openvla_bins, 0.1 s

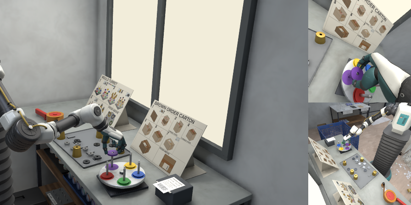R -188 222 1504, -8 95 31, 93 -4 35, 42, tips 15 16 125, 24 74 126, 7 73 125, -10 41 61, -21 40 55. Base. Camera 827, 7 -95 -31

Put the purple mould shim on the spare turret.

127 138 132 128 128 128 74 128 128 128 128 128 128 128 128 128 128 128 128 128 128 128 128 128 128
